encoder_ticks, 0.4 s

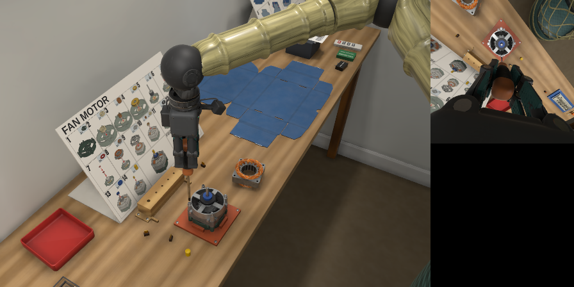R joints 108 56 72 114 -82 -82 30, 675 -251 247, 0 2 -100, -45 89 2, 27. Torso joints 698. Camera 277 323 921, 36 -64 -68, -87 -50 0
3275,2681,2863,3346,1119,1115,2388,27,698

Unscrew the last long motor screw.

3292,2678,2842,3353,1115,1128,2918,0,698
